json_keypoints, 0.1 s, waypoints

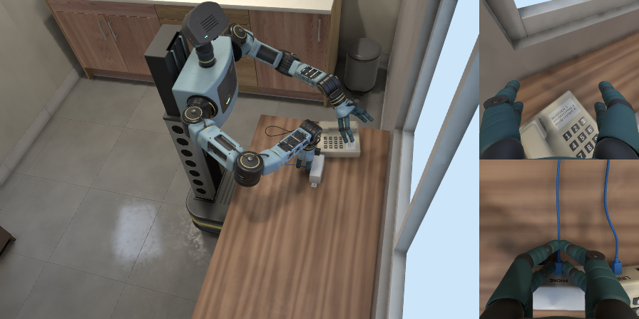R 441 -128 36, -11 -1 -99, -2 100 -1, 0, tips 19 -5 131, 19 6 132, -19 10 130, -19 -12 130. L 631 21 128, 63 -32 -71, -46 -89 0, 112, tips 19 66 131, 19 -66 131, -19 -66 131, -19 66 131. Base. Camera 635 -1091 1422, -27 54 -80, 95 28 -13
{"right": {"points": [454.2, -126.6, 154.9, 441.1, -138.1, 35.8, 440.7, -118.1, 35.6], "thumb": [19.2, -5.1, 131.4], "index": [18.6, 6.0, 132.0], "middle": [-18.6, 10.4, 130.3], "ring": [-18.6, -12.1, 130.4]}, "left": {"points": [556.0, 60.1, 213.4, 601.2, -37.3, 128.5, 661.2, 80.0, 128.0], "thumb": [18.6, 65.9, 131.1], "index": [18.6, -65.7, 131.2], "middle": [-18.6, -66.0, 131.0], "ring": [-18.6, 65.8, 131.4]}, "base": [0.0, 0.0, 0.000]}

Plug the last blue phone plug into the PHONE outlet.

{"right": {"points": [452.2, -127.2, 154.3, 438.7, -138.8, 35.2, 438.2, -118.8, 35.0], "thumb": [18.2, 2.9, 127.4], "index": [18.6, -13.0, 122.0], "middle": [-18.6, -6.6, 123.3], "ring": [-18.6, 5.9, 123.4]}, "left": {"points": [554.6, 59.1, 213.6, 601.4, -37.1, 128.3, 660.0, 80.4, 129.0], "thumb": [18.6, 65.9, 131.0], "index": [18.6, -65.8, 131.2], "middle": [-18.6, -66.2, 131.0], "ring": [-18.6, 66.6, 131.4]}, "base": [0.1, -0.3, 0.000]}
